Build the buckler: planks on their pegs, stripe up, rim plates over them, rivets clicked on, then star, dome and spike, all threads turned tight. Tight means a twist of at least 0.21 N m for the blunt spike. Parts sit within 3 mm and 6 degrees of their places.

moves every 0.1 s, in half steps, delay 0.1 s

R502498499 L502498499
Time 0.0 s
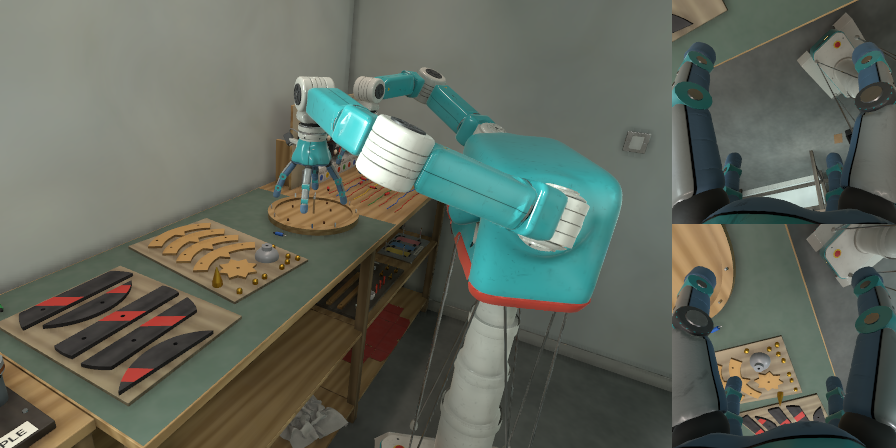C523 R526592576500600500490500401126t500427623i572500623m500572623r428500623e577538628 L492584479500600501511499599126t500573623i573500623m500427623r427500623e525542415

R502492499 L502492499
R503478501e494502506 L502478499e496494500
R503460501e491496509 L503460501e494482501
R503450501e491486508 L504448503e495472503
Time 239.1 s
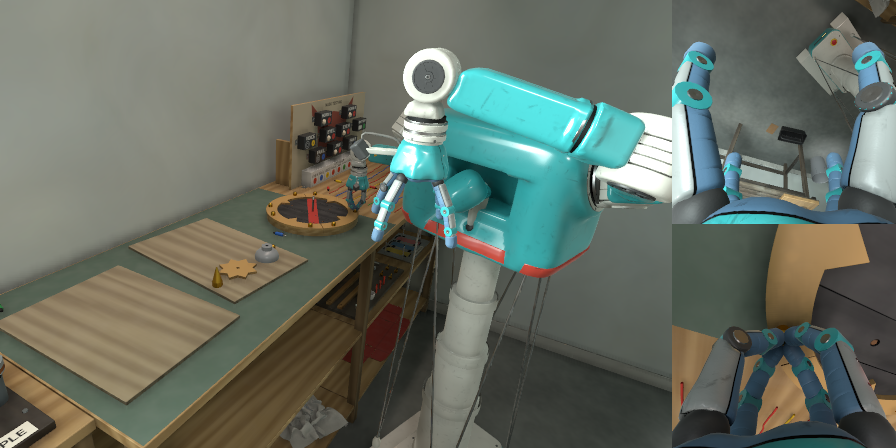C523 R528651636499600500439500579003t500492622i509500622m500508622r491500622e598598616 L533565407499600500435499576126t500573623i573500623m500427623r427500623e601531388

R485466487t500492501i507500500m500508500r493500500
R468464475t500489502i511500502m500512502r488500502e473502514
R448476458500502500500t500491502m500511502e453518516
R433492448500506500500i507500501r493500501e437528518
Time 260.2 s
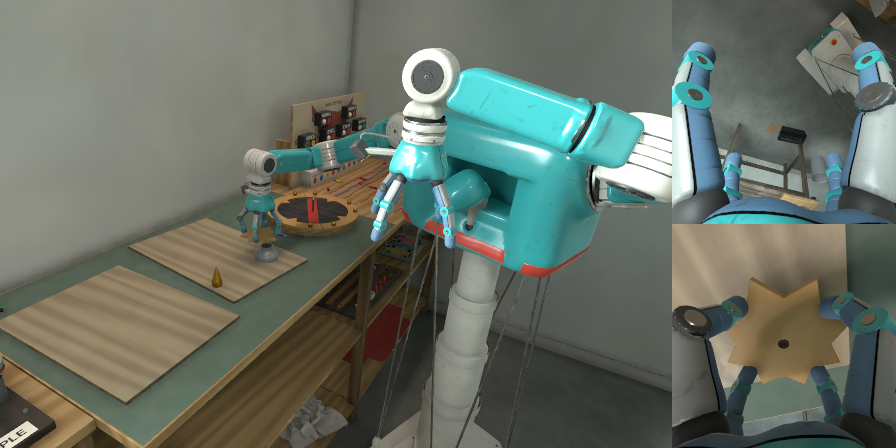C523 R454643553500600500599500487077t500454623i545500623m500545623r454500623e503595608 L533565407500600500435499576126t500573623i573500623m500427623r427500623e601531388

R556488618500538500500e591482576
R557488620502538500500e596486566
R554488618502538500500
R555488620500538500500
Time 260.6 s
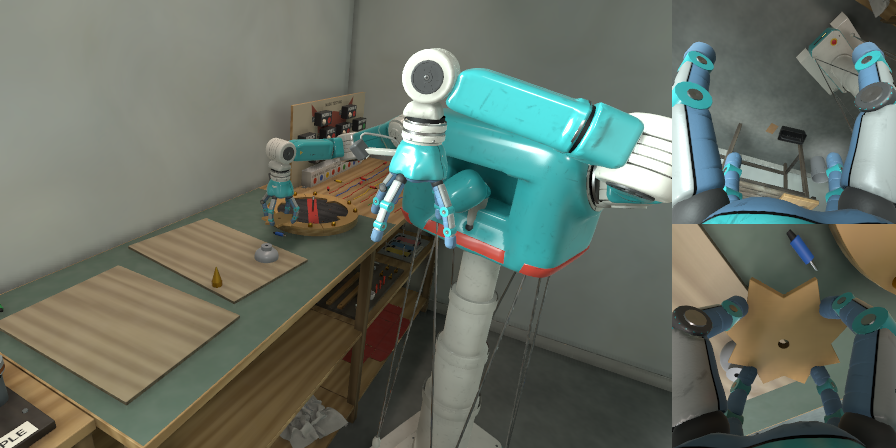C523 R466640579500600500592500460077t500454623i545500623m500545623r454500623e522591624 L533565407500600500435499576126t500573623i573500623m500427623r427500623e601531388

R554488618500538500500
R552488618502538500500
R552488614502536500500
R545488602500532500500e573496510
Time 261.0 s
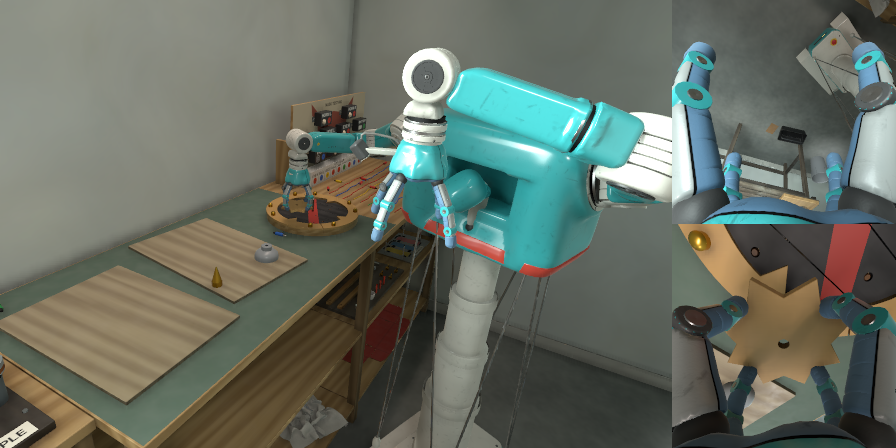C523 R478638604500600500576500436077t500454623i545500623m500545623r454500623e544589633 L533565407500600500435499576126t500573623i573500623m500427623r427500623e601531388

R538490585500526500500e556508501
R527492560502520498500e536508499
R517494537502512498500
R508496517500506500500
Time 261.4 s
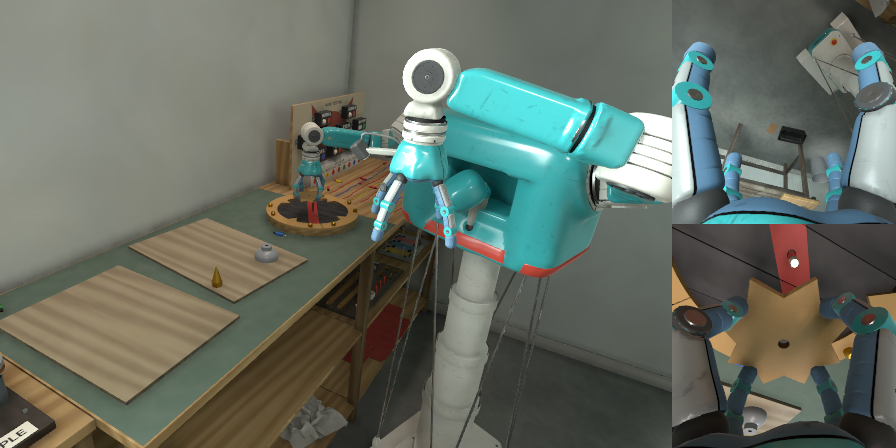C523 R486636623500600500562500421077t500454623i545500623m500545623r454500623e557589634 L533565407499600500435499576126t500573623i573500623m500427623r427500623e601531388

hold
hold
R500498500
hold
Rm501484498
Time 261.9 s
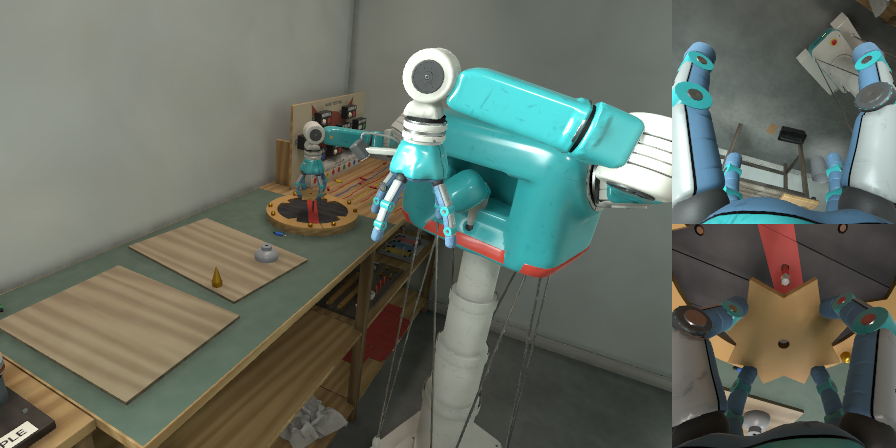C523 R487636625500600500560500420077t500454623i545500623m500545623r454500623e558589634 L533565407499600500435499576126t500573623i573500623m500427623r427500623e601531388

Rm501484498
Rm501484498
Rm501484498
R500498498m502484498
Rm502484498
Rm502484498
Ri483499498m502484498
Ri483499498m502484498
R503500508i483499498m502484498
R506502522m502484497r517499497
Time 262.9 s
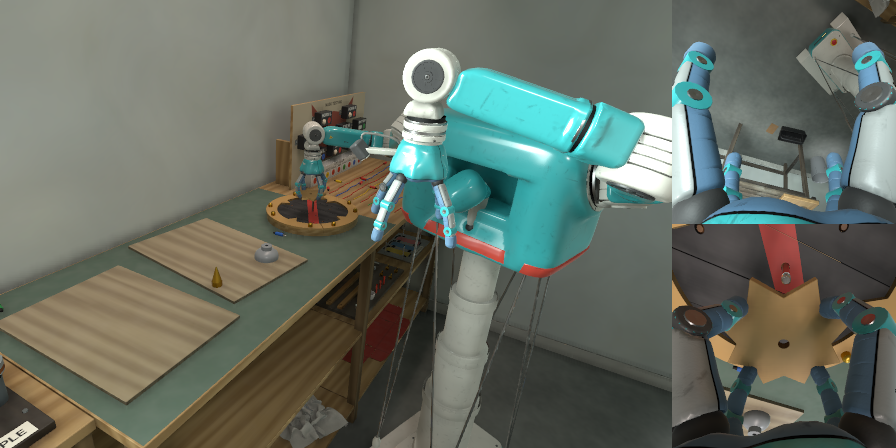C523 R487636625500600500560500420077t500454623i545500623m500545623r454500623e558589634 L533565407499600500435499576126t500573623i573500623m500427623r427500623e601531388

R507504539m502484497r517499497
R511506553m502484497r517499497
R510510549i483499498m502484498r516499498
R507514530i483499498m502484498r516499498
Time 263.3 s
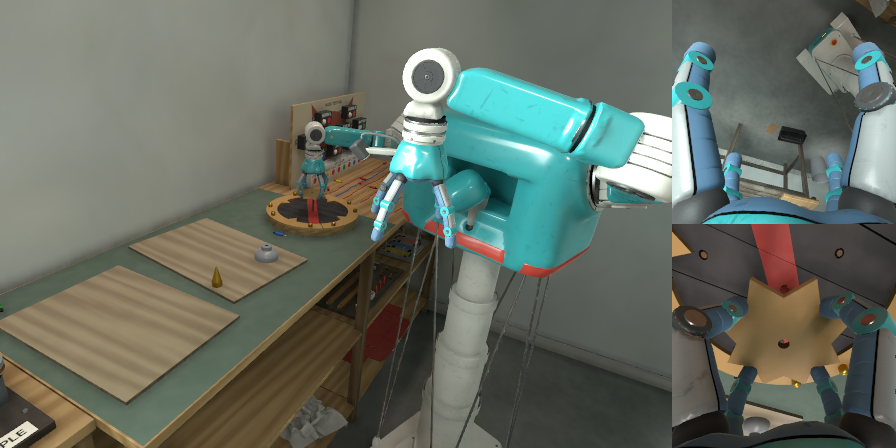C523 R488638632500600500560500420077t500454623i545500623m500545623r455500623e560588634 L533565407499600500435499576126t500573623i573500623m500427623r427500623e601531388

R503516512i483499498m502484498r516499498
R500516502i483499498m502484498r517499498
R500510500i483499498m502484498r517499498
Ri483499498m502484498r517499498
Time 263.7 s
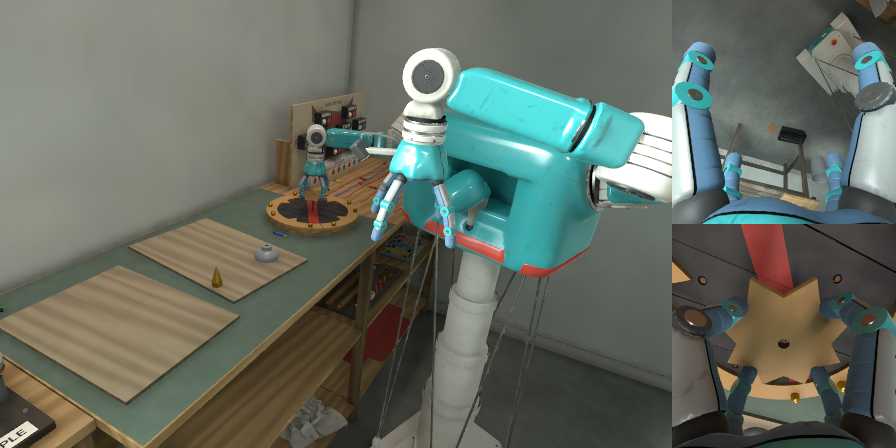C523 R489641636500600500560500420077t500454623i545500623m500545623r455500623e561589634 L533565407499600500435499576126t500573623i573500623m500427623r427500623e601531388

Ri483499498m502484498r517499498
Ri483499498m502484498r517499498
R500498500i483499498m502484498r517499498
R500504500i483499498m502484498r517499498
R500514500i483499498m503484498r517499498
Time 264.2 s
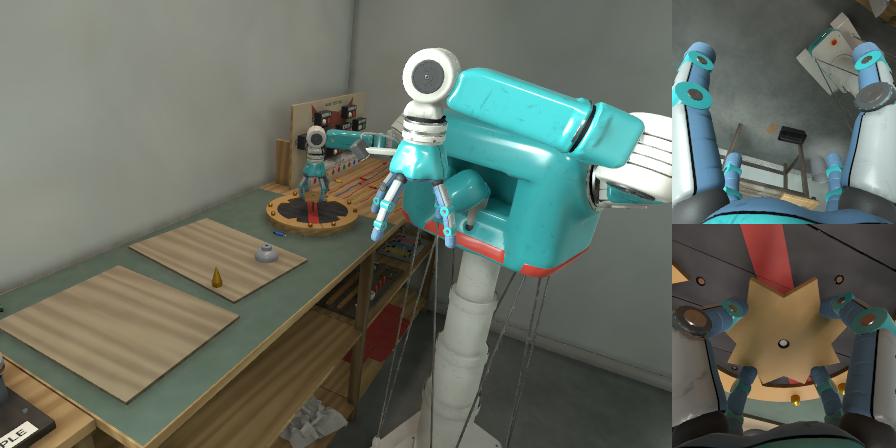C523 R489642636500600500560500420077t500454623i545500623m500545623r455500623e561589634 L533565407499600500435499576126t500573623i573500623m500427623r427500623e601531388

R502528500i483499498m503484498r517499498
R500538500i483499498m503484498r517499498
R500542498i483499498m503484498r517499498
R500538498i483499498m503484498r517499498
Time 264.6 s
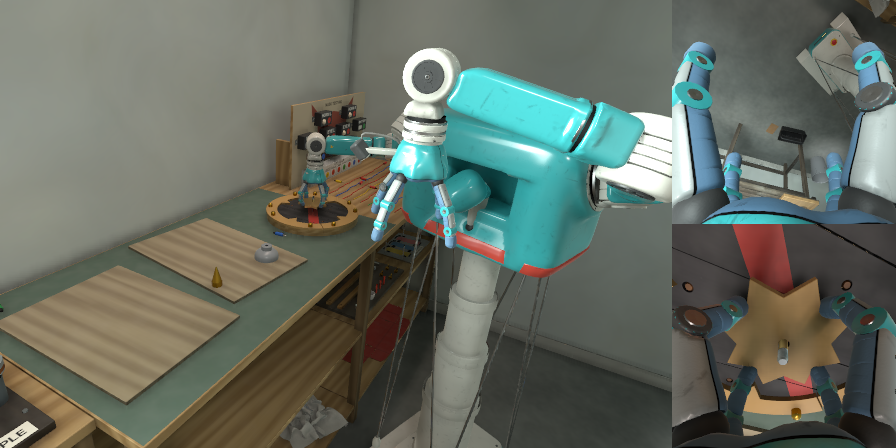C523 R489649636500600500560500420077t500454623i545500623m500545623r455500623e561591632 L533565407499600500435499576126t500573623i573500623m500427623r427500623e601531388

R502530500i483499497m503484498r517499497
R502520500i483499497m503484498r517499497
R500510500i483499497m503484498r516499497
R500502500i483499498m503484498r516499498
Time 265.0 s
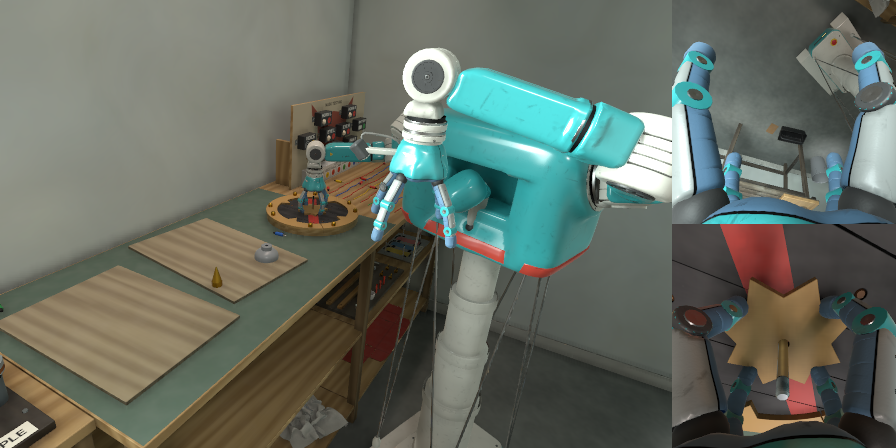C523 R489655636500600500560500420077t500454623i545500623m500545623r455500623e561594631 L533565407499600500435499576126t500573623i573500623m500427623r427500623e601531388

Ri483499497m503484498r516499498
Ri483499497m503484498r516499498
Ri483499497m503484498r516499498
Rt500504500i491499499m501492499r508499499
Rt500501500i500500501m500500501r501500500
Rt500498500i501500500m500502500r499500500
Rt500497500i503500500m500503500r497500500
Rt500496500i503500500m500504500r496500500
Rt500495500i505500500m500505500r495500500
Rt500497500m500505500
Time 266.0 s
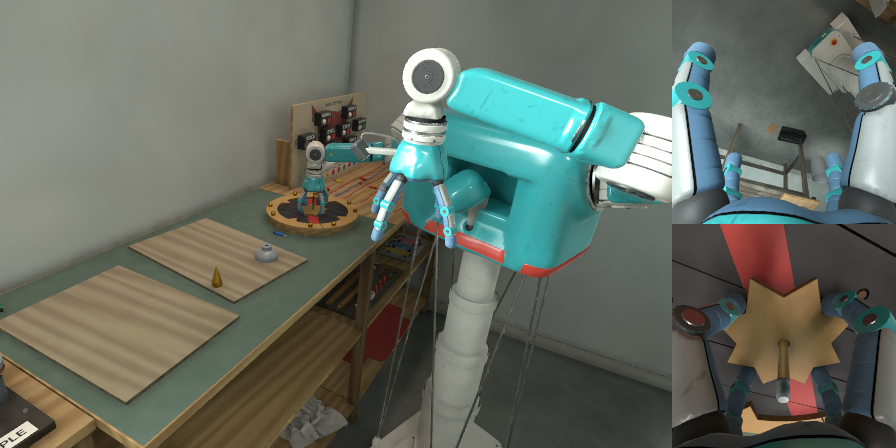C523 R489656636500600500560500420083t500451623i548500623m500548623r452500623e560595631 L533565407499600500435499576126t500573623i573500623m500427623r427500623e601531388

Rm500505500r498500500
Rm500504500
hold
R500494500
R502482500
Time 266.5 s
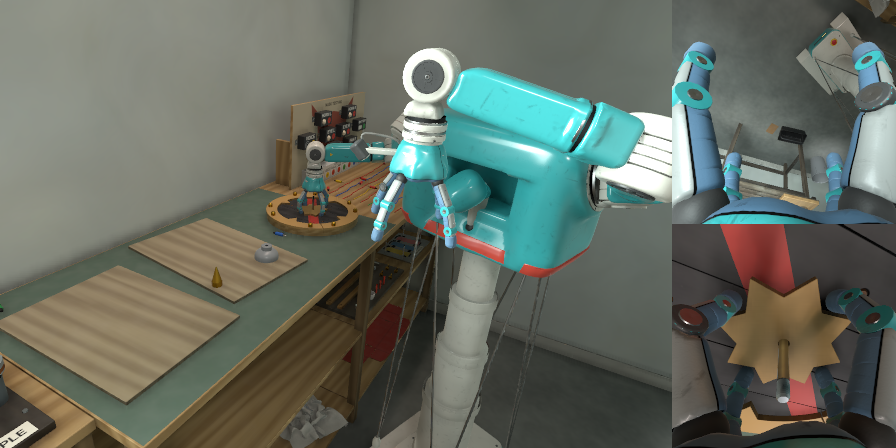C523 R489656636500600500560500420091t500448623i552500624m500553623r448500623e560595631 L533565407499600500435499576126t500573623i573500623m500427623r427500623e601531388

R502468500m500499500
R500458502m500498500
R500448500
R500440500
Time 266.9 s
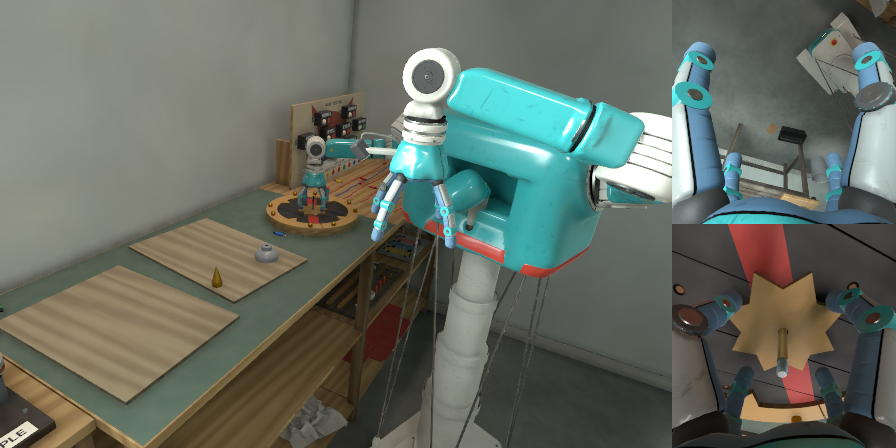C523 R489650636500600500560500420091t500448623i552500624m500553623r448500623e561592632 L533565407499600500435499576126t500573623i573500623m500427623r427500623e601531388

R500442500
R502458500e500488504
R502474500e500498500
R500488500
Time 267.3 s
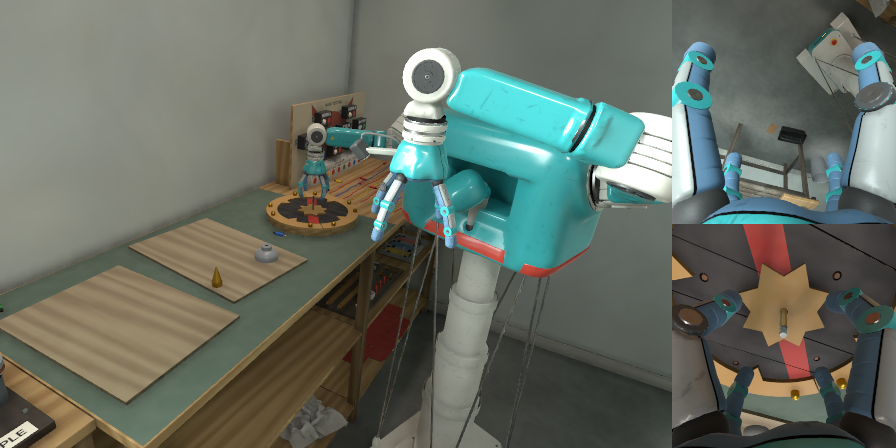C523 R489639635500600500560500420090t500448623i552500624m500552623r448500623e561587634 L533565407499600500435499576126t500573623i573500623m500427623r427500623e601531388

hold
hold
hold
R497498488500496500500t500508500i492500500m500492500r509500500
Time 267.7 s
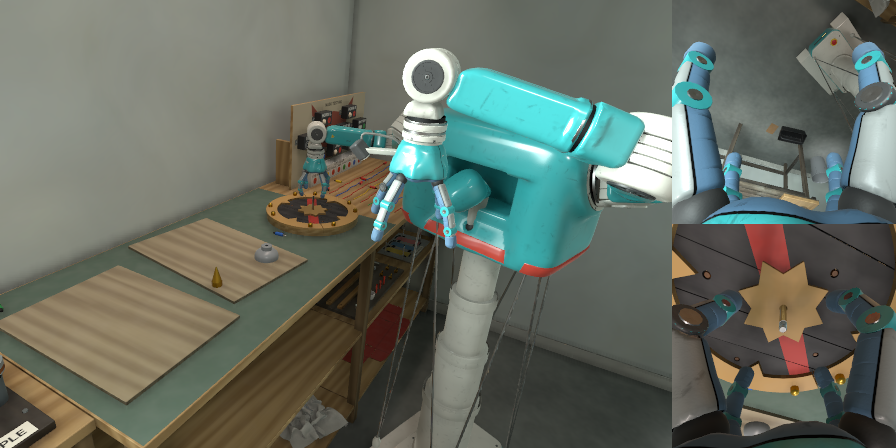C523 R489638635500600500560500420090t500448623i552500624m500552623r448500623e561587634 L533565407499600500435499576126t500573623i573500623m500427623r427500623e601531388

R489498469500490500500t500511500i489500500m500488500r513500500
R481498441500484500500i489500500m500488500
R473498418500476500500t500507500i489500500m500488500r512500500
R465498397500470500500t500511500i488500500m500488500r512500500
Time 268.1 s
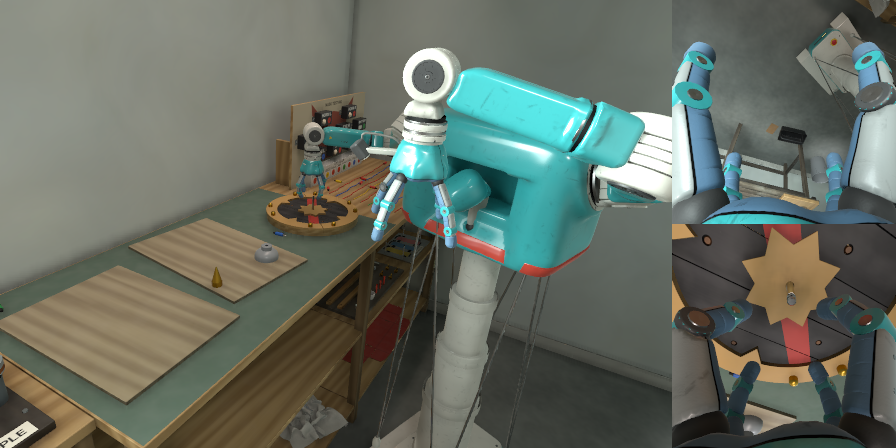C523 R486638626500600500567500426070t500458623i542500624m500542623r459500623e558588634 L533565407499600500435499576126t500573623i573500623m500427623r427500623e601531388

R459498381500466500500t500512500i488500500m500488500r511500500
R457498373500464500500t500505500i494500500m500495500r505500500
R457498373498464500500t500503500m500498500
R457498373498464500500t500505498i493500498m500494498r506500498
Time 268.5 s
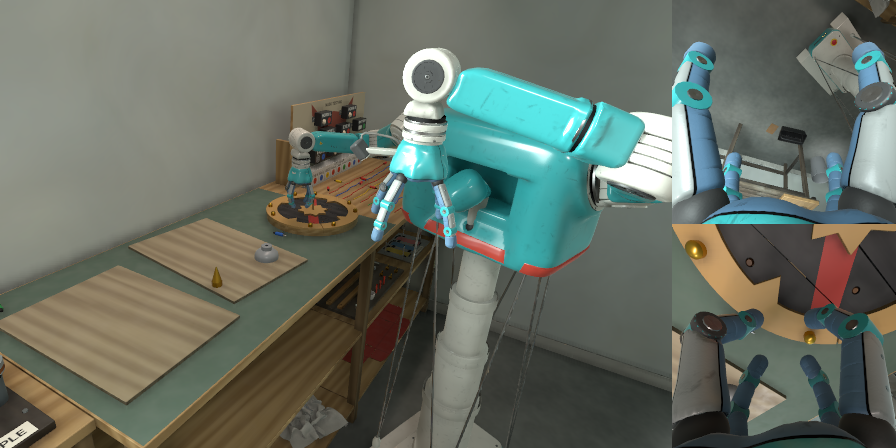C523 R477638601500600501584500445049t500468623i531500624m500531623r470500623e544590632 L533565407499600500435499576126t500573623i573500623m500427623r427500623e601531388

R459498373500464500500t500503500i498500500m500498500r502500500e400514461
R459498373500464500500t500505499i493500498m500493499r506500499
R457498375498464500500t500499501i500500501m500501501r498500501
R459496381498466500500t500499500i501500500r499500500e399482445
